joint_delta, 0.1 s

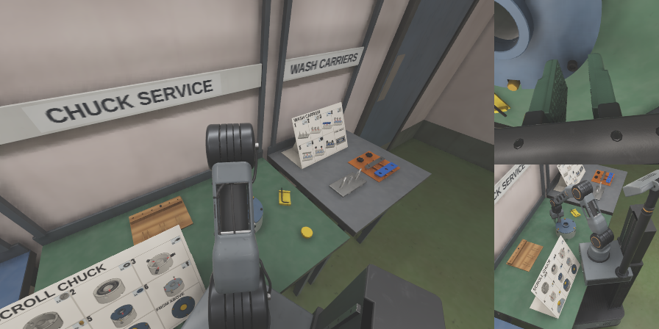R joints 55 34 107 0 40 19, 313 -364 106, -1 0 -100, 96 29 -1, 24. Torso joints 578. Base. Head -59 41. Camera -17 94 765, 39 -65 -65, -86 -51 0

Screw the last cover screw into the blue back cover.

R446485496501519499500 B500500500
